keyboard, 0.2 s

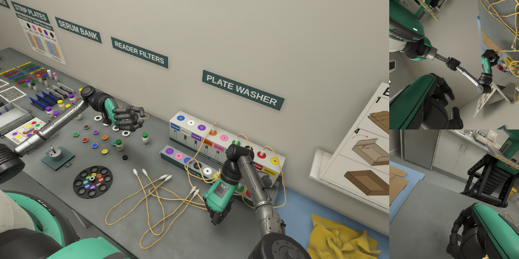R 131 688 294, 14 98 -14, -71 0 -70, 0, tips 18 38 106, 20 51 108, 7 44 65, -10 42 57, -22 42 52. L -126 476 522, 99 -10 4, -4 0 100, 6, tips 17 -32 106, 18 -62 108, 6 -44 74, -10 -40 66, -21 -39 59. Base. Camera 754, 5 70 71, 100 -7 0

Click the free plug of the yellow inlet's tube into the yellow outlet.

R> a6 r11 s5 e4 index -1 -1 -1 L> x1
